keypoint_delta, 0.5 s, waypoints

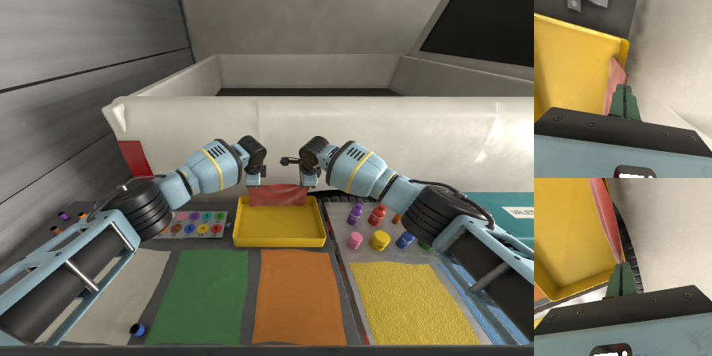R 142 475 526, 0 94 34, -1 -34 94, 2. L -48 473 527, 0 94 34, 0 -34 94, 2. Base. Head 0 40. Camera 635, 0 64 77, 100 0 0

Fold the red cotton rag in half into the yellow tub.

R501531470499499505499502496 L500532472500500496500497504 B500500500 E500500
